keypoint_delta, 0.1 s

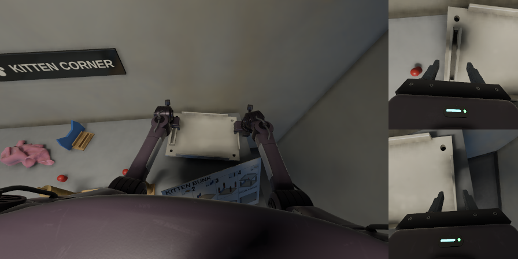R 257 755 443, 2 97 26, 100 0 -8, 46. L -127 756 475, 2 97 26, 100 0 -8, 68. Base. Camera 879, 0 85 52, 100 0 0

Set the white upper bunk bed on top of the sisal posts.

R501514504504500500494500501 L500514503496499500505499500 B500500500
